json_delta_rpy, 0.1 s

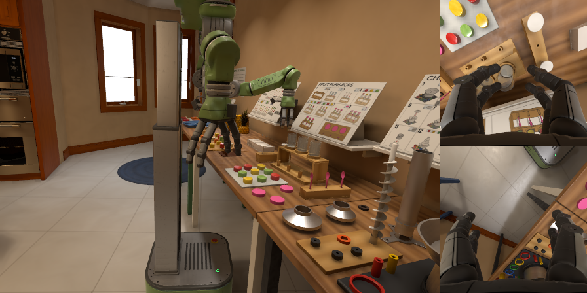R 68 -604 237, 0 0 -100, 71 70 0, 126, tips 18 -74 147, 18 74 147, -18 74 147, -18 -74 147. L 477 34 225, 1 -1 -100, 22 98 0, 45, tips 18 31 147, 18 -31 147, -18 -31 146, -18 30 146. Base. Camera 18 -1222 415, 9 97 -24, 100 -8 5

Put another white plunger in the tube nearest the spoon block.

{"right": {"position": {"x": -0.5, "y": 0.2, "z": 0.2}}, "left": {"position": {"x": -15.5, "y": 14.1, "z": -8.4}, "rotation": {"roll": 0.1, "pitch": -0.1, "yaw": 0.5}}}
